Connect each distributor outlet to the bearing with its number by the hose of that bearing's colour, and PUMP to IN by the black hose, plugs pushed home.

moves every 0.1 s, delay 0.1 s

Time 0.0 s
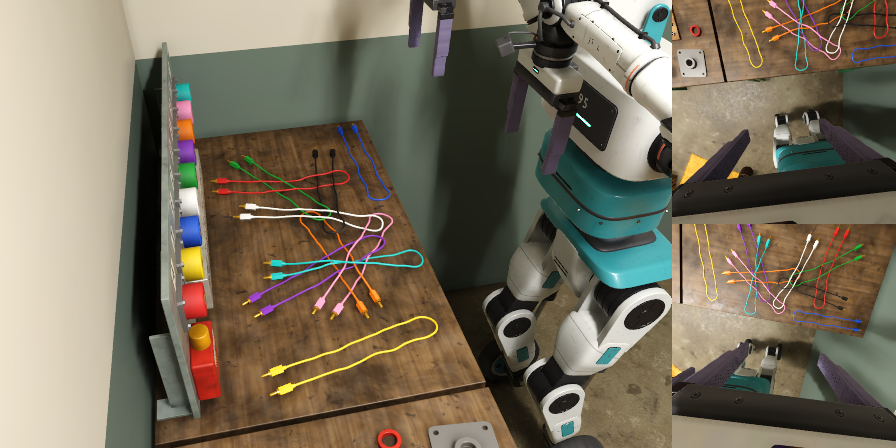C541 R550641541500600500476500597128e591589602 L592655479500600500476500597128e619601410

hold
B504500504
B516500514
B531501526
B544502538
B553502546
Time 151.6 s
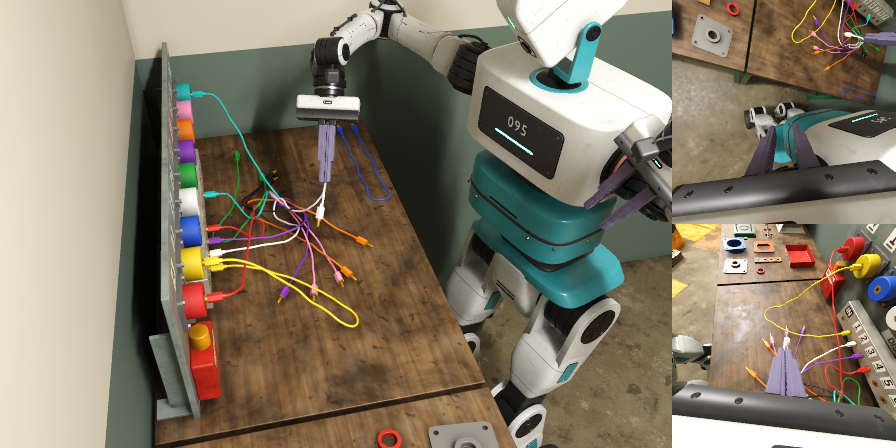C541 R499692503497578438400501505000e534647612 L608656434477591534453459578029e668640372

R523518490498473500500e483492486 Le500501500
R522520490499473500500
R520524489498473500500
R519531490498473499500
R512536493498478499500
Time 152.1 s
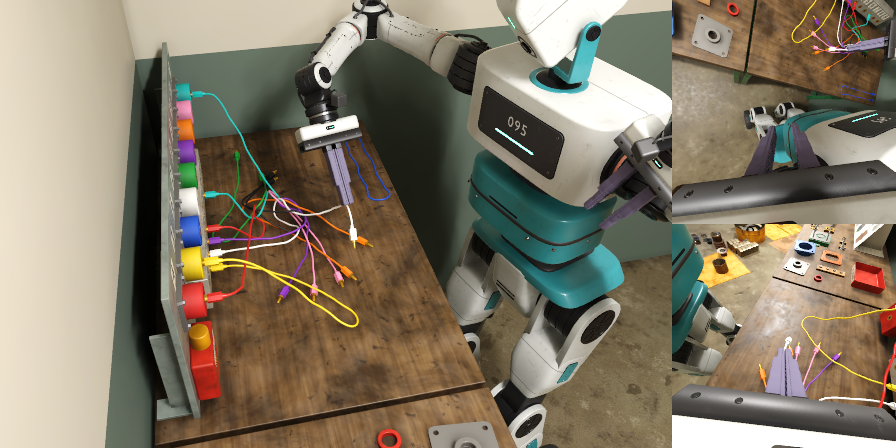C541 R511703497529576442411501455000e524644603 L608656434477591534453459578029e668640372

R506540497498484499500
R498541504498491500500
R492540509499496501500e494510491
R490536511e496507494
R492530510
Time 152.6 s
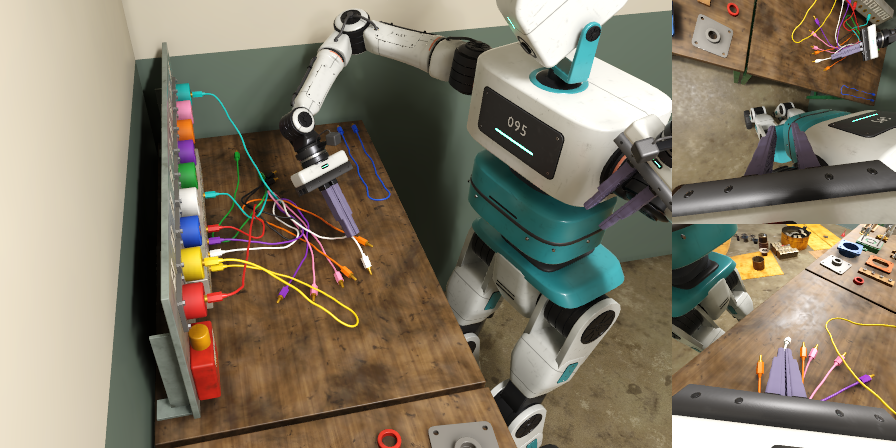C541 R512726498545574450426500433000e514649593 L608656434477591534453459578029e668640372

R494522507
R496513504
R497506502
hold
R500500500
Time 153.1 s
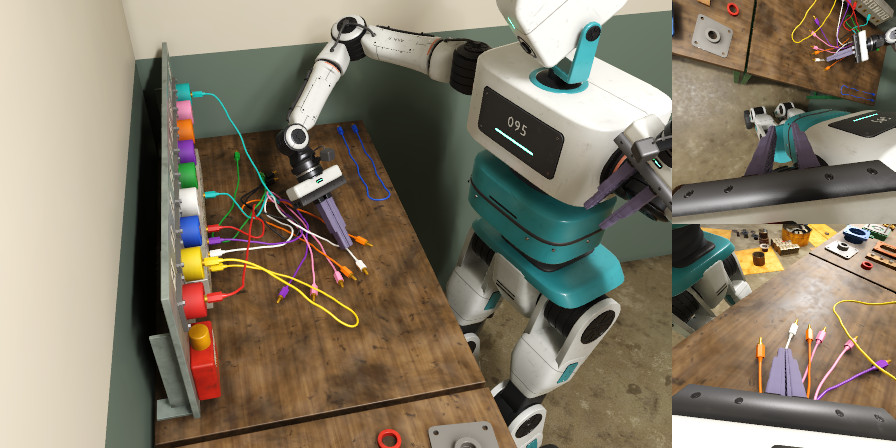C541 R510735500545574450425500433000e514651592 L608656434477591534453459578029e668640372

hold
hold
hold
R500499499
hold
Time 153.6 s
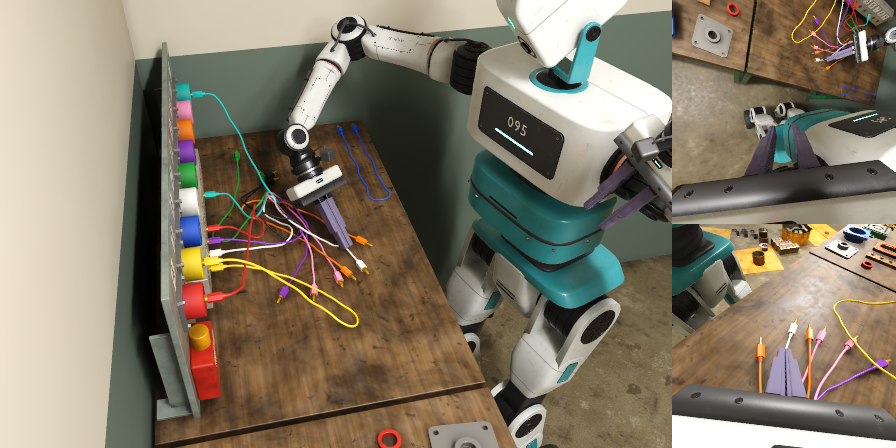C541 R510735500544574450425500433000e514651592 L608656434477591534453459578029e668640372

hold
hold
R500500500500500500524
hold
hold
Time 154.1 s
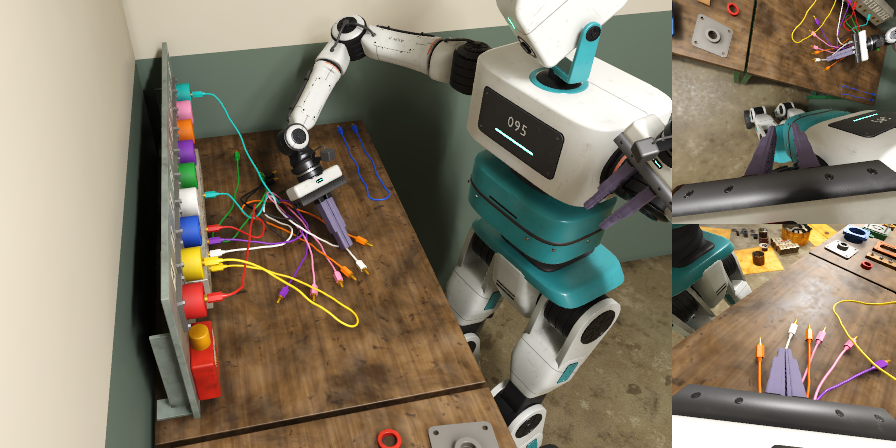C541 R510734500544574450425500433000e514651592 L608656434477591534453459578029e668640372

hold
hold
hold
R500496499500500500504
R501490499
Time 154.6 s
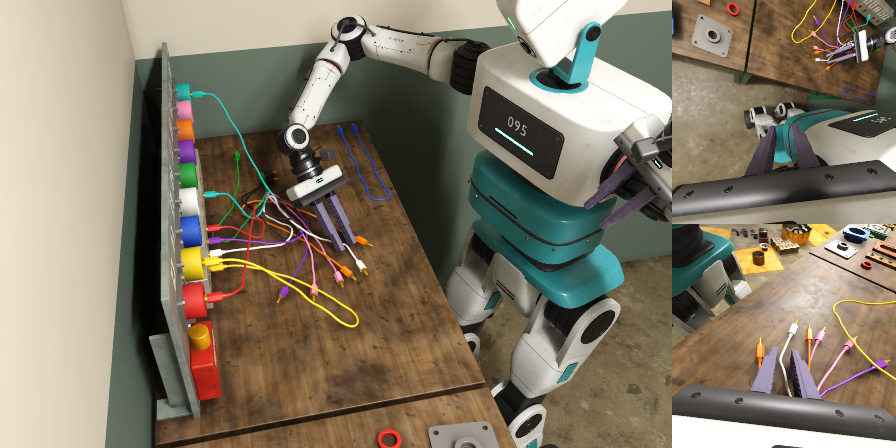C541 R510734500544574450425500433024e514651592 L608656434477591534453459578029e668640372

R505483494502500501500
R512477486503499503500
R519478480504499504500
R522484477505500504500e492485487
R519492480505500504500
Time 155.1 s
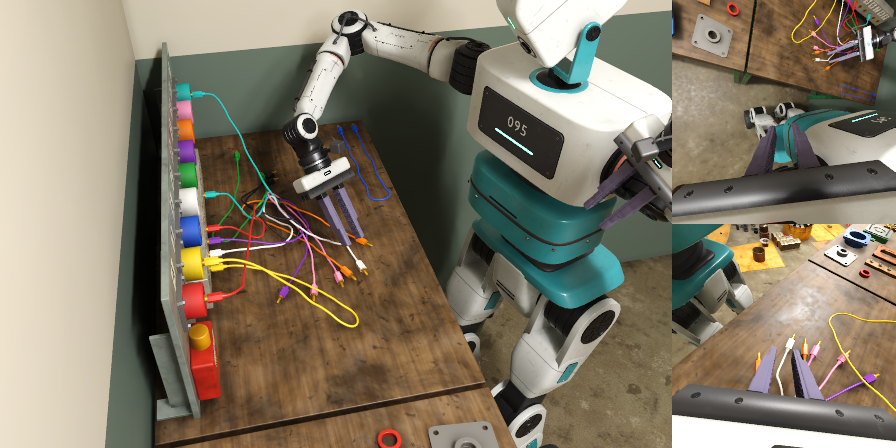C541 R516724494541579454426500433028e512645590 L608656434477591534453459578029e668640372

R512500487
R506503494501500501500
R502502498
hold
hold
